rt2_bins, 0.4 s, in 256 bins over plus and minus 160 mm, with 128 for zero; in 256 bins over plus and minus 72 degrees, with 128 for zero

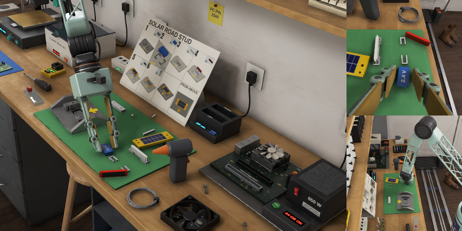R 511 -486 42, -11 -55 -83, -98 19 1, 44. Base. Camera -216 -1616 977, 57 63 -52, 76 -65 5

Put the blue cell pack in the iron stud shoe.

0 128 127 127 128 128 128 191 128 128 128
